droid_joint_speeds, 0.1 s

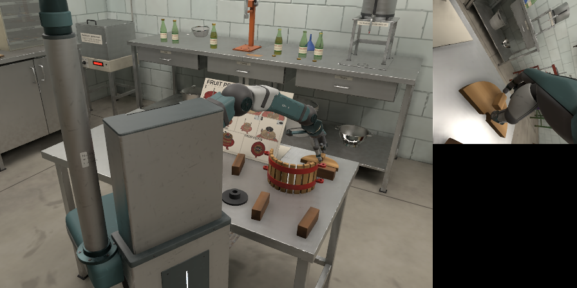R joints 88 63 54 22 -31, 83 -779 35, -30 -15 -94, 44 -90 0, 32, tips 15 14 124, 15 79 126, 7 43 74. Torso joints 518. Base. Camera -727 315 716, 73 -52 -44, -57 -82 1

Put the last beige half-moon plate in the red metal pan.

[0.00, 0.00, 0.00, 0.00, 0.00, 0.71, -0.001, 0.049, 0.000, 0.000, -0.056, 0.001, 0.000, 0.000, 0.000, 0.000, 0.000, 0.000, 0.00]
